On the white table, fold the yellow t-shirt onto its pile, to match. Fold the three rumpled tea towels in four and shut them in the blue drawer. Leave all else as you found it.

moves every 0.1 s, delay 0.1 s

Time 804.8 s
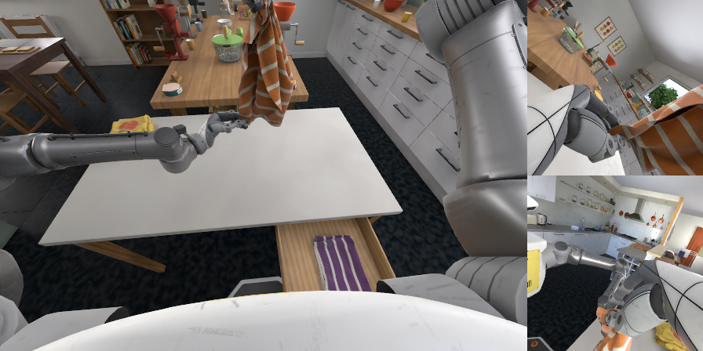C553 R497520362490590457410474466000t518545633i524560636m506561636r489555631e573517335 L482589369599500517517500401000t518453632i526441635m506443635r489446632e366560297

R503499499500501500500t502519492 L498497500500502501500t501483493
R506500500500503500500t502519492 L494494502500505503500t501483493r500501500
R510500500500506500500t502519492 L490490505500508505500t501484493
R513501501500507500500t502519492 L487486508500510507500t501484493
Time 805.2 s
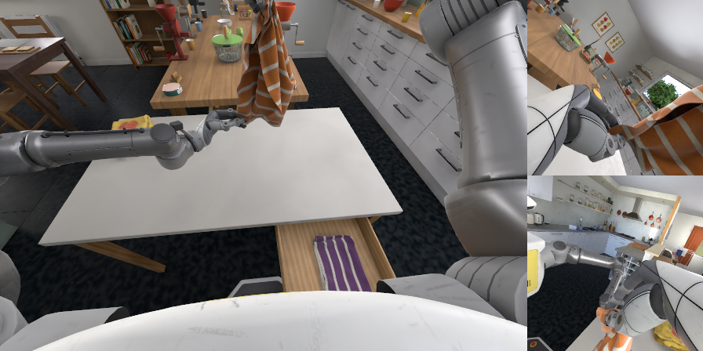C553 R499520363489590457408474470000t518545633i524560636m506561636r489555631e577518334 L480587370599504511511501401000t518453633i525440635m506443635r489447632e365557296

R515501502500508500500t502519492 L487484508500512509500t501484493
R515502503500509500500t502519492e518500495 L488484508500512510500t501484493
R515502503500509499500t502519492 L490485507500510511500t501484493
R515502503500509499500t502519492 L492484505500506512500t501484493
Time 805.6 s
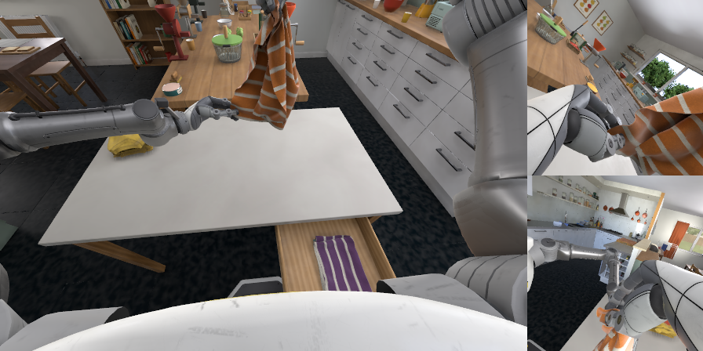C553 R504521364484590458405474480000t518545633i524560636m506561636r489555631e584518332 L475582373599516496495501400000t518453633i525440635m506443634r489447632e363550294

R515503503499510499500t502519492 L494483503501503514500t501484493
R516503503499511499500t502519492 L496482502502502515500t501484493i498513495
R516504504499511499500t502519492 L497482502502502516500t501484493
R515505504499510499500t502519492r500499500 L497483502502502516500t501484493
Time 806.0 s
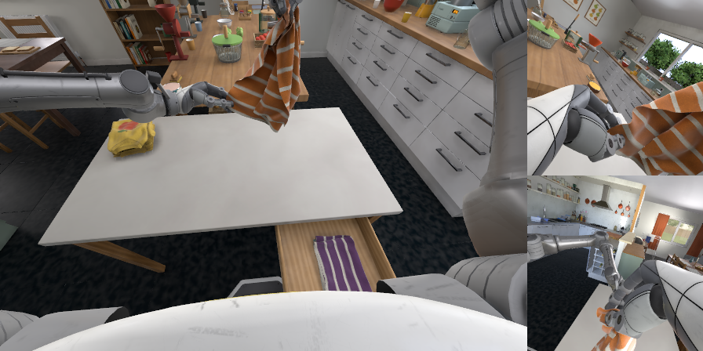C553 R511523367479589460403476497000t518545633i524560636m506561636r489555631e595519328 L472575375592537491490501401000t518452632i526441635m506443634r489447632e367525295

R515506504499510499500t502519492 L497483502502502516500t501484493
R514506504499510499500t502519492 L497483502502502516500t501484493
R513506503499510499500t502519492 L498483501502503516500t501484493
R512507503499510499500t502519492e515500491 L499483501502503515500t501484493e524462498
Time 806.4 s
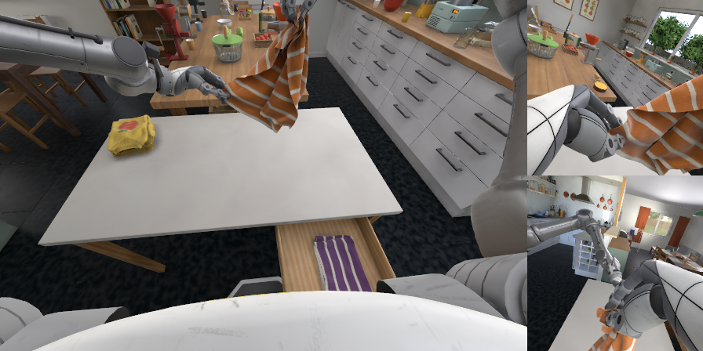C553 R516526369475589461403478512000t518545633i524560636m506561636r489554632e602520324 L470569376581557489486501401000t518452632i526441635m506443634r489447632e377503293

R510507503499511499500t502519492 L500483501501502515500t501484493e526464498
R509507502499511499500t502519492 L500483501501501516500t501484493e529464497
R508508501498510500500t502519492 L501483500502501516500t501484493e532464496
R507509502497510500500t502519492 L501484500502501516500t501484493
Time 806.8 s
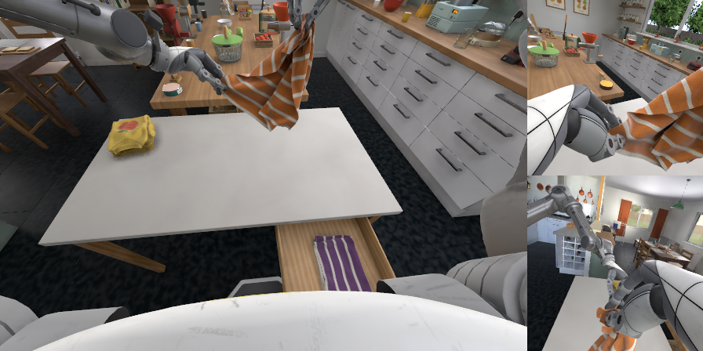C553 R520529371470588464406479528000t518545633i524560636m506561636r489554632e609520320 L469563377566574489484500401000t518452632i526441635m506443634r489447632e388487291

R507511502497510500500t502519492 L502484500502500515500t501484493
R507512502498510501500t502519492 L501483500502500515500t501484493
R507512501498510501500t502519492 L501483500502501516500t501484493
R506513501497510500500t502519492 L501484499502501516500t501484493e528481496
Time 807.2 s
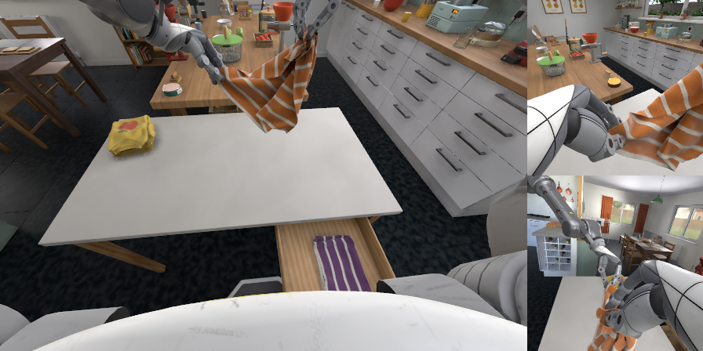C553 R523535373464586465412480542000t518545633i524560636m506561636r489554632e615522315 L468557378548587491483499401000t518452632i526441635m506444634r489447632e402474287

R505513501497510500500t502519492 L502484500502500515500t501484493e526484496
R504514501497510501500t502519492 L501484500502500515500t501484493e524487497
R504515501497510501500t502519492 L501484500501500515500t501484493e521490498
R504514501497510501500t502519492 L502484499501501515500t501484493e517493499
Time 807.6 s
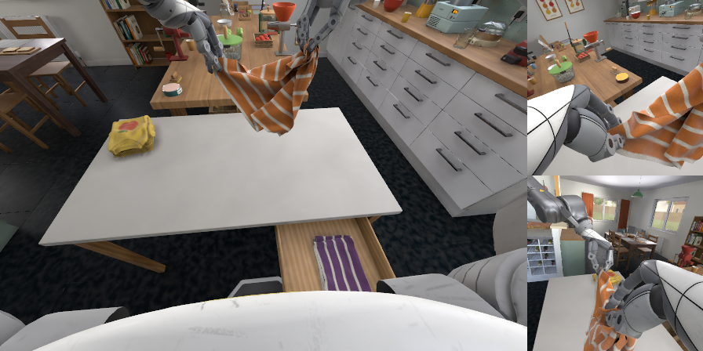C553 R525541374458584466419482556000t518546633i524560636m506561636r489554632e620523311 L468551378528596492484497401000t518452632i526441635m506444634r489447632e411468284

R504513500497510500500t502519492 L502484499502501515500t501484493e514496501
R503514500497510500500t502519492 L501485499502501516500t501484493e512498502
R502513500497510500500t502518492 L501485500502500515500t501484493e511499504
R501513500497510501500t502518492 L501486500502500515500t501484493e511500506
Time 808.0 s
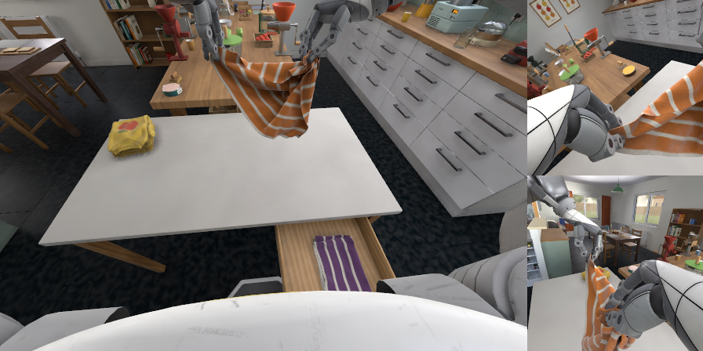C553 R526547375453582469428485568000t518546633i524560635m506561636r489554632e624524307 L468544379506600495484496401000t518452632i526441635m506444634r489447632e416465283

R500512500498509501500t502519492 L501487499502501515500t501484493e511501507
R500512500498508502500t502519492 L501487500502501515500t501484493e511502508
R499511500497507503500t502518492 L502487500501500515500t501484493e512503510
R498511500497506504500t502518492 L502488499501500515500t501484493e513504511
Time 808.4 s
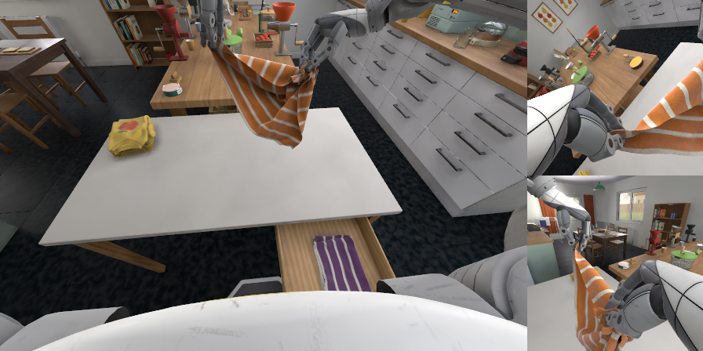C553 R526553375446579471437486577000t518546633i524560635m506561636r489555632e627524304 L468539379483599497484494401000t518452632i526441635m506444634r489447632e421465285

R497511501497505504500t502518492 L502488500502500515500t501484493e513504511
R496511500497505504500t502518492 L502489500502500515500t501484493e517503509
R495510500497506504500t502518492 L502489500501500515500t501484493m500505498
R495510499497506504500t502518492 L503489499501500515500t501484493
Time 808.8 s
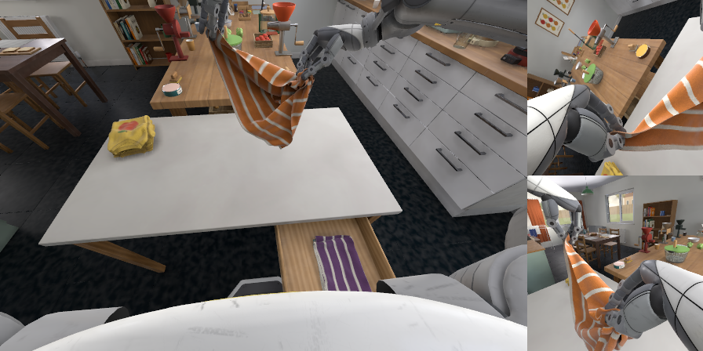C553 R525557376440575472444486581000t518546633i524560635m506561636r489555632e628526304 L468535380465594499486493401000t518452632i526441635m506444634r489447632e425466287

R494510499497505505500t502518492 L503488499502500515500t501484493
R493510500497505505500t502518492 L502489499502500515500t501484493
R492511500497506504500t502518492 L502490500501500516500t501484493e520505509
R491511499497506504500t502518492 L502490500501500516500t501484493e518507511
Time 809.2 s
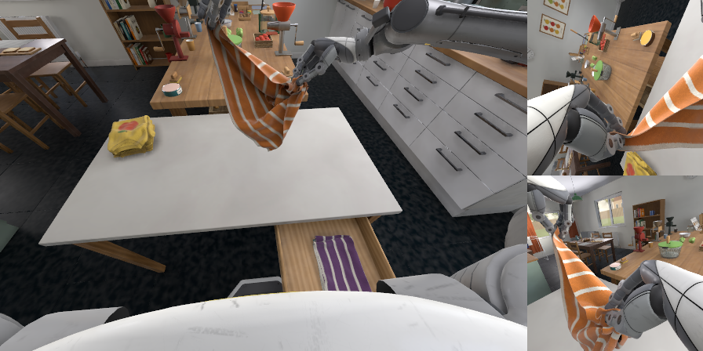C553 R522561377433569473451486586000t518546633i524560635m506561636r489556632e628528303 L469530380445583501488492401000t518452632i526441635m506444634r489447632e435465287

R490510499497505504500t502518492 L502491500501500515500t501484493e522505507
R490509499497505504500t502518492 L502491500502500515500t501484493
R490509498497506504500t502518492 L503490499502500515500t501484493
R489510498497506504500t502518492 L503490499501500515500t501484493
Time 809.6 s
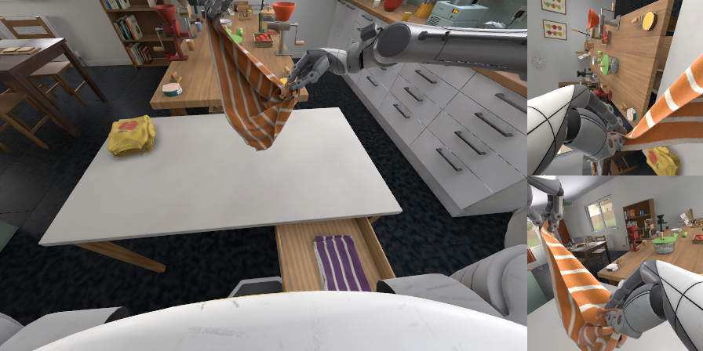C553 R518566377427564476459487590000t518546633i524560635m506561636r489556632e628528304 L470526381428569502489492401000t518452632i526441635m506444634r489447632e444466289

R487509499497506504500t502518492 L502491499501500516500t501484493e517509510
R486510499497506504500t502518492e487482508 L501492500502500516500t501484493e514511512
R483510498496505504500t502518492e479469510 L501492501502500514500t501484493e517509508
R485509497497504504500t502518492e470458511 L501493500501500513500t501484493
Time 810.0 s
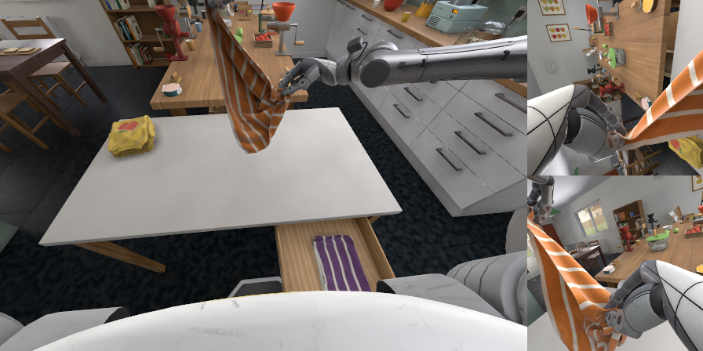C553 R511570377420556479468490594000t518546633i524560635m506561636r489557633e622519307 L471521382413550503492492401000t518452632i526441635m506444634r489447632e453469291

R492506497498504503500t502518492e471460508 L501493499501500511500t501483493
R496504498499504501500t502518492 L500495498501500509500t501483493
R497503499499503500500t502518492 L499496498501500506500t501483493
R498503499t502518492r500494497 L499497499t501483493
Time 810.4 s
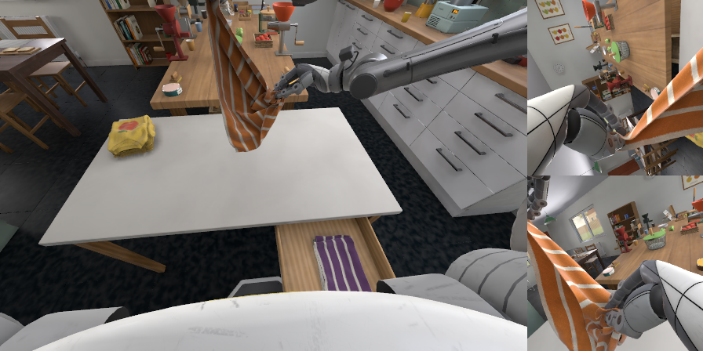C553 R509572377417552481472490596000t518546633i524560635m506561636r489558633e613506309 L472519382407538503493491401000t518452633i526441635m506444634r489447632e459470292

Rt502518492 Lt501483492m500505498
Rt502518492 Lt501483492r500501500
Rt502518492 Lt501483492
Rt502518492 Lt501483492
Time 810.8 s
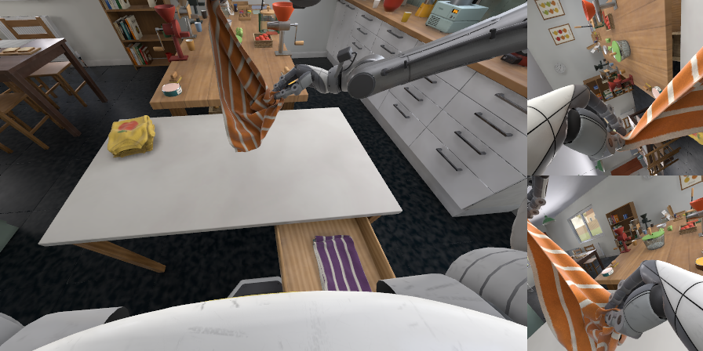C553 R509572377417552482473490596000t518546633i524560635m506560636r490557632e612505309 L472519382407537504493491401000t518452633i526441635m506445634r489447632e459470292

Rt502518492 Lt501483492
Rt502518492 Lt501483492
Rt502518492 Lt501483492
R497499499t502518492 Lt501483492
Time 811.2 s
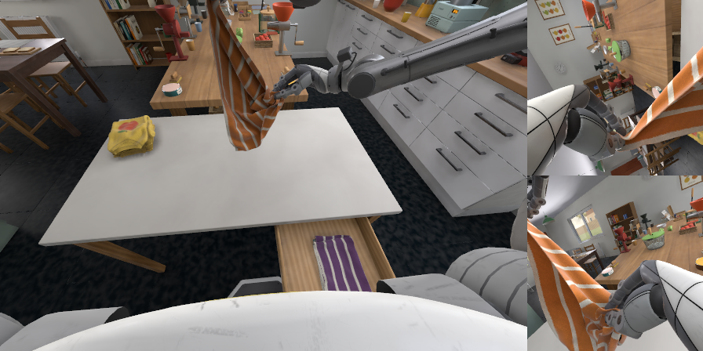C553 R509572377417552482473490596000t518546633i524560635m506560636r490557632e612505309 L472519382407537504493492401000t518453633i526441635m506445634r489448632e459470292

R492496499t502518492 Lt501483492
R489494499t502518492 Lt501483492
R488493499t502518492 Lt501483493
R492495499t502519492 Lt501483493
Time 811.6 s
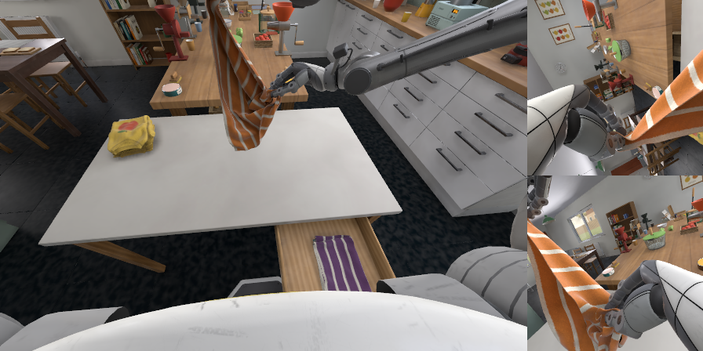C553 R505570377417553482473491596000t518546633i524560635m506560636r489555631e608502310 L472519382407537503493492401000t518453633i526441635m506445634r489448632e459470291

Rt502519492 Lt501483492
Rt502518492 Lt501483492
Rt502518492 Lt501483492
Rt502518492 Lt501483492
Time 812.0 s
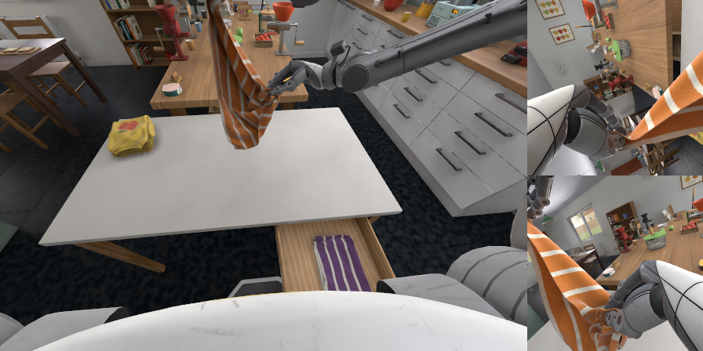C553 R505570378417553482473491596000t518546633i524560635m506560636r489555631e608501311 L472519382407537504493492401000t518453633i526441635m506445634r489448632e459470291

Rt502519492 Lt501483492
R497499498t502519492 Lt501483492
R496499498t502518492 Lt501483492
R496499498t502518492 Lt501483493
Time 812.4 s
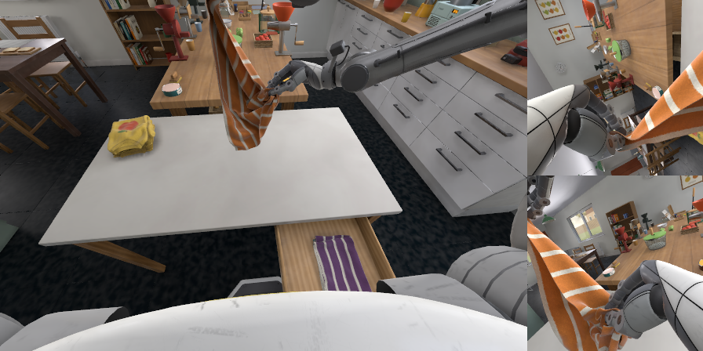C553 R504569377417553482473491596000t518546633i524560635m506560636r489554631e607501311 L472519382407537504493492401000t518453633i526441635m506445634r489448632e459470291

Rt502518492 Lt501483493
Rt502519492 Lt501483492
Rt502519492 Lt501483492
Rt502518492 Lt501483492
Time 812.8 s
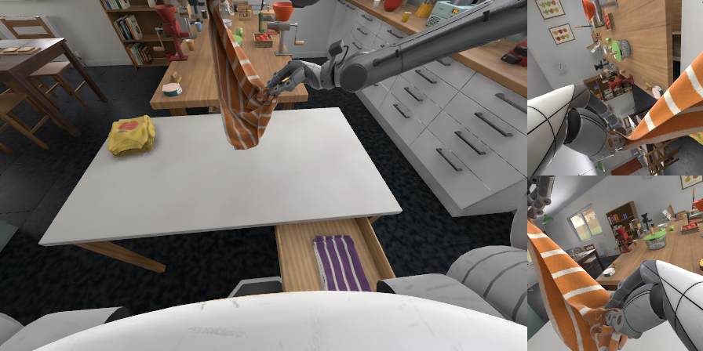C553 R504569377417553482473491596000t518546633i524560635m506560636r489554631e606500311 L472519382407537504493492401000t518453633i526441635m506445634r489448632e459470291

Rt501518493r499498499 Lt501483492
R498499498t500507497i499496498m500500498r499506500 Lt501483493
Rt497488501i500511500m501512500r500515501 Lt501483493
R497499497500500501500t496476501i501520500m501515499r500526501 Lt501483492
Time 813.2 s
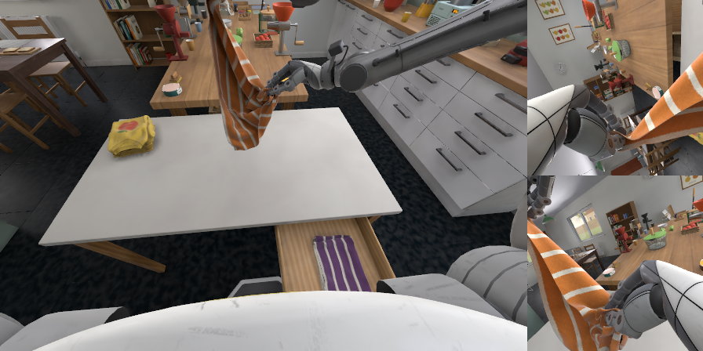C553 R504569377417553482473491596001t518545633i524561635m506563635r488561631e606500311 L472519382407537504493492401000t518453633i526441635m506445634r489448632e459470291

Rt496474501i501520500m500516500r500521500 Lt501483492
Rt497484500m500511500 Lt501483492
Rt499495500i500504500 Lt501483492
Lt501483493
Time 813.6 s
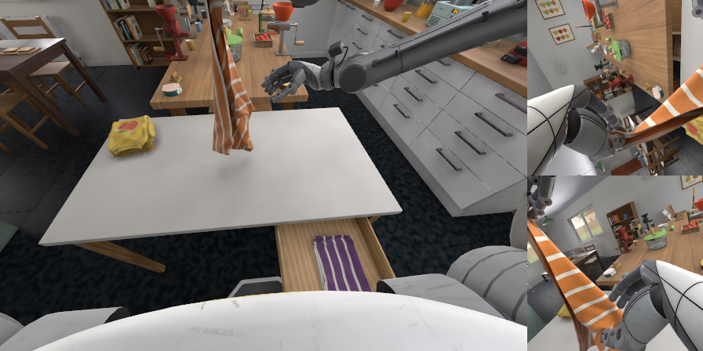C553 R503569377417552482473491596044t514520634i525581635m506580635r488581631e606500311 L472519382407537504493492401000t518453633i526441635m506445634r489448632e459470291

Lt501483493
Lt501483493
R500499498t500499500i500501500m500501500r500501500 Lt501483492
R507499497499499502500t500497500i500503500m500503500r500503500 Lt501483492
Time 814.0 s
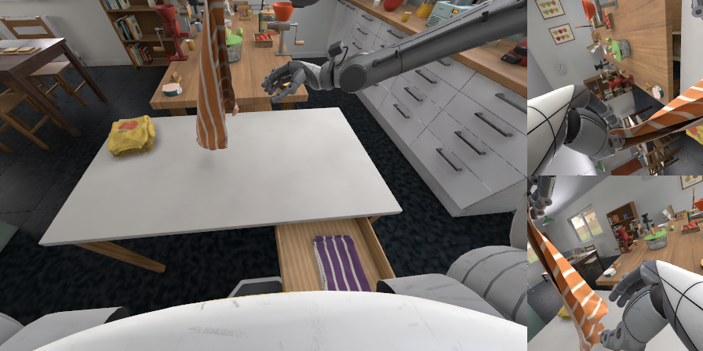C553 R503569377417552482473491596044t514521634i525581635m507581635r488582631e606500311 L472519382407537504493492401000t518452633i526441635m506445634r489448632e459470291

R515500496498498503500 Lt501483492
R521502497498498504500e540549492 Lt501483492
R522503497498499505500 Lt501483493
R520505496498499506500 Lt501483493
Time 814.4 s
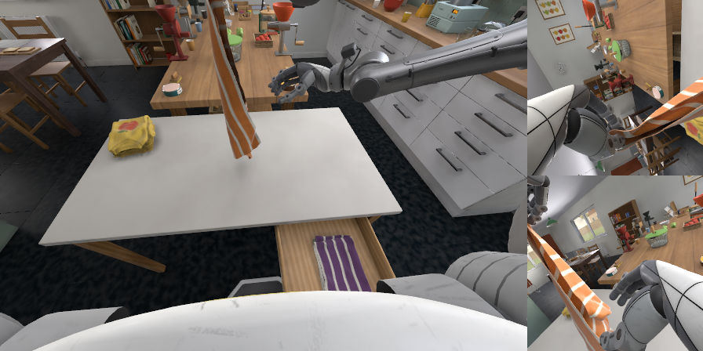C553 R510570376415548478471492595050t513518634i525584635m507584635r488584631e618512308 L472519382407537504493492401000t518452633i526441635m506445634r489448632e459470291

R514507492497498507500 Lt501483492
R508510490496497509500 Lt501483492
R504515489494497511500 Lt501483492
R502520490492496512500 Lt501483492
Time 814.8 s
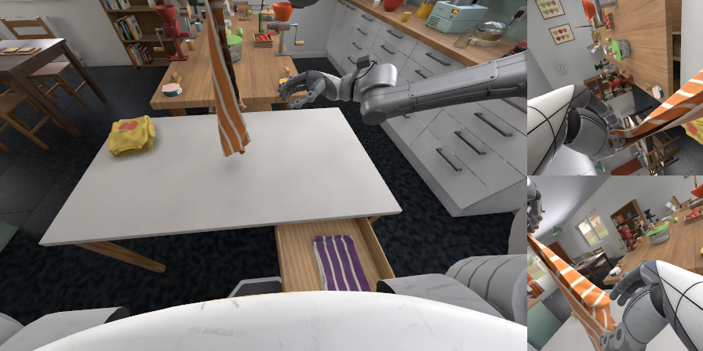C553 R516573374411538474469494595050t513518634i525584635m507584635r488584631e624520306 L471519382407537504493492401000t518452633i526441635m506445634r489448632e459470292

R501523491492496512500 Lt501483493
R500523492493497511500 Lt501483493
R499520493494498509500 Lt501483492
R499514495496499506500 Lt501483492
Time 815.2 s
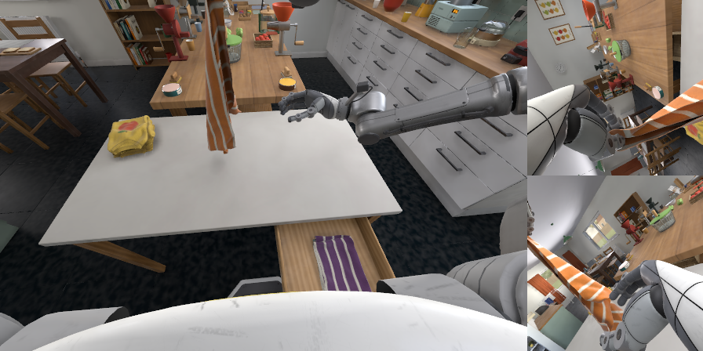C553 R516583370408517466465499594050t513518634i525584635m507584635r488584631e622529310 L472519382407537504493492401000t518452633i526441635m506445634r489448632e458470291

R499507496498499503500 Lt501483492
Lt501483492
Lt501483493
Lt501483493
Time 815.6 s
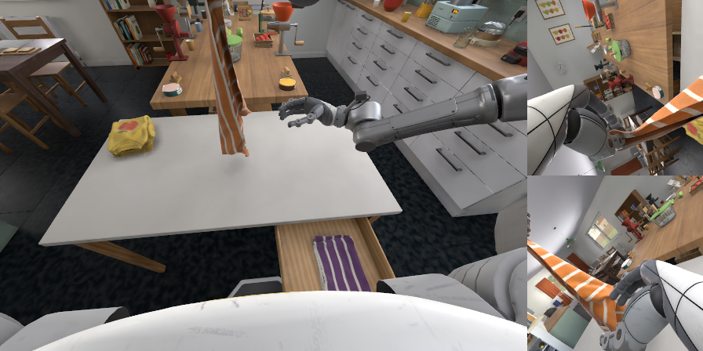C553 R517585369408514464464500593050t513518634i525584635m507584635r488584631e622531311 L472519382407537504493492401000t518452633i526441635m506445634r489448632e459470291

Lt501483493
Lt501483492
R499499499 Lt501483492
Lt501483492
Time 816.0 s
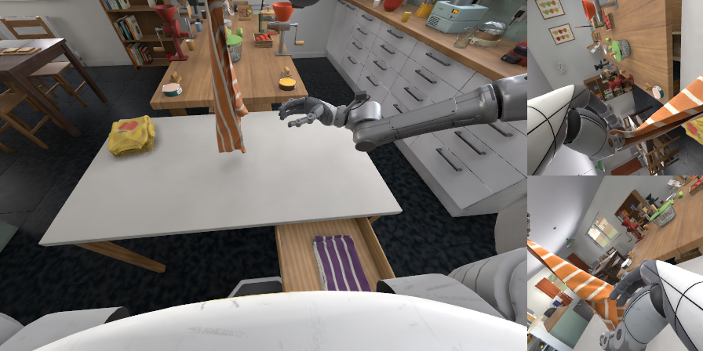C553 R517585369408514464464500593050t513518634i525584635m507584635r488584631e622531311 L472519382407537504493492401000t518452633i526441635m506445634r489448632e459470291

R499499499 Lt501483492
Lt501483492
R499499499 Lt501483493
Lt501483493
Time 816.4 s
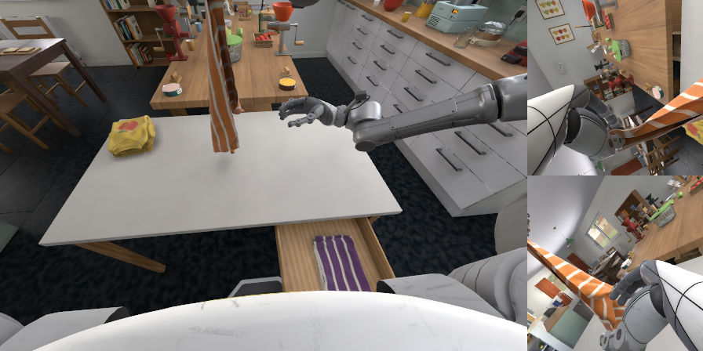C553 R517585370408514464464500593050t513518634i525584635m507584635r488584631e622531311 L472519382407537504493492401000t518452633i526441635m506445634r489448632e459470291

Lt501483493
Lt501483492
Lt501483492
Lt501483492
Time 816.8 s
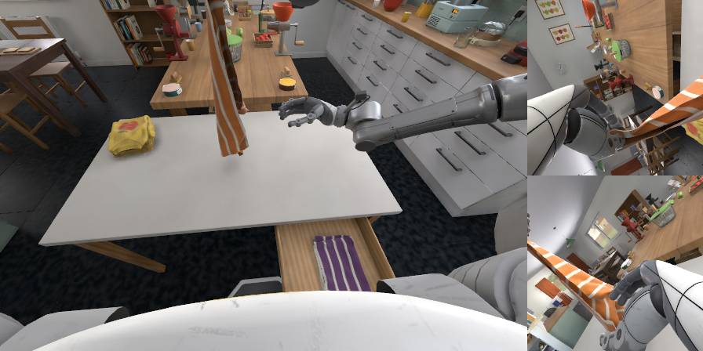C553 R517585370408514464464500593050t513518634i525584635m507584635r488584631e622531311 L472519382407537504493492401000t518452633i526441635m506445634r489448632e459470291

Lt501483492
Lt501483492
Lt501483493
Lt501483493
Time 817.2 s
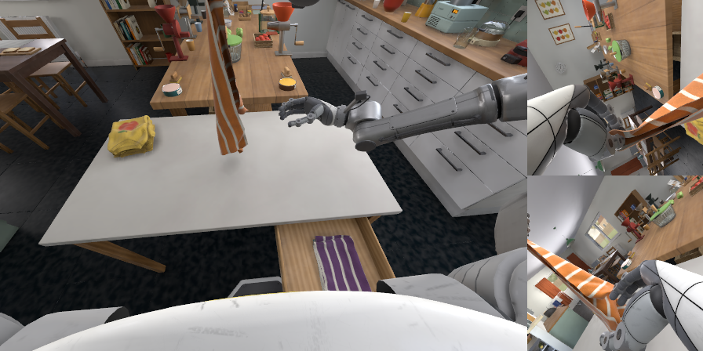C553 R517585370408514464464500593050t513518634i525584635m507584635r488584631e622531311 L472519382407537504493492401000t518452633i526441635m506445634r489448632e459470291

Lt501483493
Lt501483492
Lt501483492
Lt501483492
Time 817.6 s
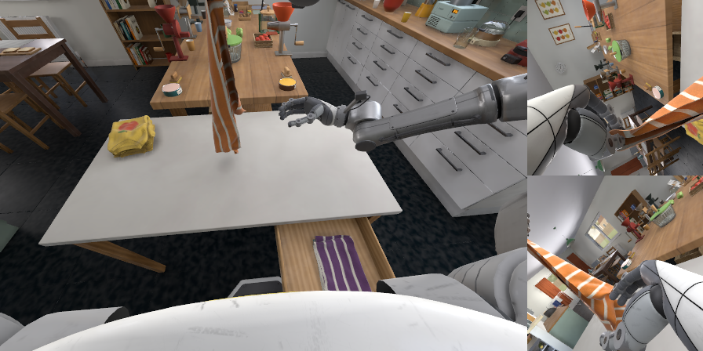C553 R517585370408514464464500593050t513518634i525584635m507584635r488584631e622531311 L472519382407537504493492401000t518452633i526441635m506445634r489448632e459470291

Lt501483492
Lt501483492
Lt501483493
Lt501483493
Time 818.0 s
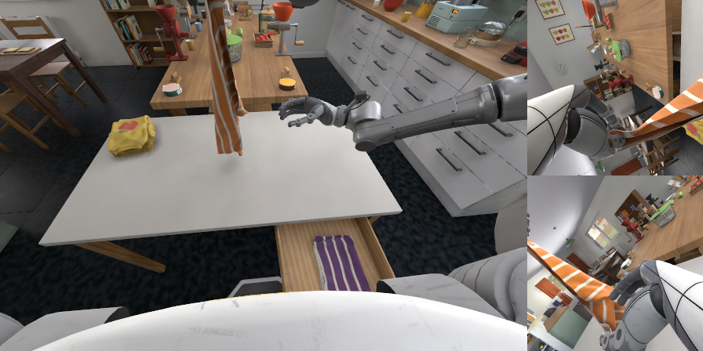C553 R517585370408514464464500593050t513518634i525584635m507584635r488584631e622531311 L472519382407537504493492401000t518452633i526441635m506445634r489448632e459470291

Lt501483492
Lt501483492
Lt501483492
Lt501483492
